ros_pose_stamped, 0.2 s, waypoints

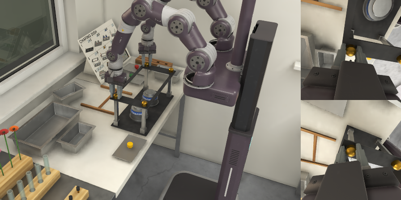R 459 -192 969, 0 0 -100, -85 -53 0, 27. L 458 182 969, 0 0 -100, -100 -3 0, 27. Base. Camera -204 1395 1861, 31 -77 -55, -92 -39 4
right_pose: {position: {x: 0.4588, y: -0.1921, z: 0.9687}, orientation: {x: 0.874, y: -0.485, z: 0.000, w: 0.002}}
right_gripper: {position: 0.0272}
left_pose: {position: {x: 0.4579, y: 0.1816, z: 0.9694}, orientation: {x: 0.716, y: -0.698, z: -0.001, w: 0.001}}
left_gripper: {position: 0.0270}
base: {forward: 0.0000, left: 0.0000, turn_left: 0.000}

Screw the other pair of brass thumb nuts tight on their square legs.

right_pose: {position: {x: 0.4585, y: -0.1921, z: 0.9689}, orientation: {x: 0.872, y: -0.489, z: 0.000, w: 0.003}}
right_gripper: {position: 0.0442}
left_pose: {position: {x: 0.4575, y: 0.1817, z: 0.9695}, orientation: {x: 0.714, y: -0.700, z: -0.001, w: 0.002}}
left_gripper: {position: 0.0441}
base: {forward: -0.0001, left: 0.0000, turn_left: 0.000}
